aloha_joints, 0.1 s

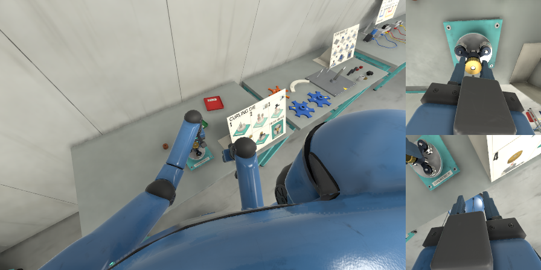R joints 12 -18 145 0 -109 0, 340 -270 159, 29 -6 -96, -20 -98 0, 44. L joints -41 35 68 0 -103 37, 499 -151 108, 0 0 -100, -7 -100 0, 37. Torso joints 765. Base. Camera 96 -28 820, 52 -22 -82, -39 -92 0
[-0.720, 0.617, 1.185, -0.002, -1.803, 0.650, 0.39, 0.205, -0.317, 2.525, -0.001, -1.907, -0.009, 0.47, 0.765, 0.000, 0.000, 0.000]

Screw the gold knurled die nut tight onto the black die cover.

[-0.720, 0.621, 1.177, -0.003, -1.798, 0.147, 0.27, 0.205, -0.316, 2.523, 0.000, -1.907, -0.009, 0.47, 0.765, 0.000, 0.000, 0.000]
